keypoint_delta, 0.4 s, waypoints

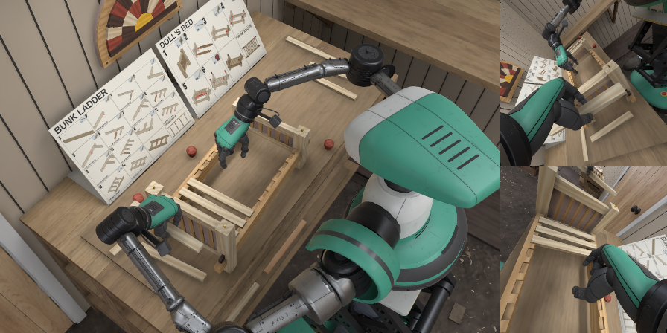R -51 1146 832, 4 100 -7, -80 -1 -60, 32, tips 15 14 124, 15 80 125, 6 43 73, -10 40 64, -21 39 57. L -195 1048 557, 3 100 7, -55 8 -83, 10, tips 15 -29 125, 16 -63 126, 7 -45 62, -10 -43 56, -22 -42 51. Base. Camera 1320, 0 82 58, 100 0 0

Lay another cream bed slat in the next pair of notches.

R533482597524494470498501504t500500500i500500500m500500501r500500503l500500502 L545461567511499517500499501t502485496i502514496m500500500r500500500l500500500 B500500500
